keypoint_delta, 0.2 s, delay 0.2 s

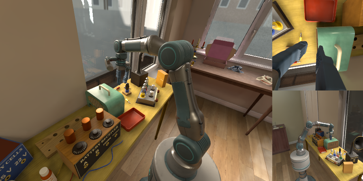R -78 450 748, -4 100 -6, -85 -6 -52, 30. Base. Camera 1645, 5 56 83, 100 -9 0

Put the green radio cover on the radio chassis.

R391494449522487551541508530 B500500500
